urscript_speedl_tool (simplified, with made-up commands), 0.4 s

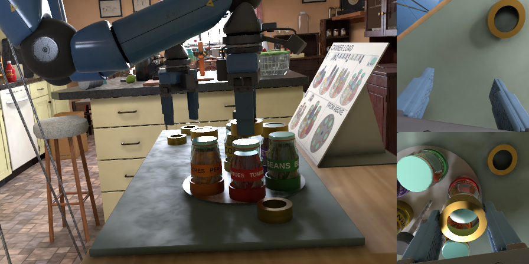R 75 142 721, 0 100 1, -19 1 -98, 55. L -57 187 1092, 0 100 0, 73 0 69, 75. Base. Camera 290, -1 20 98, 100 7 0

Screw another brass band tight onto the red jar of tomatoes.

right: speedl(in_tool([0.000, 0.000, 0.000, 0.00, 0.00, 0.00]), a=5)
right: rq_move(133)
left: speedl(in_tool([0.154, 0.101, 0.039, 0.00, 0.00, -1.91]), a=5)
left: rq_move(52)
set_base([0.000, 0.000, 0.000])
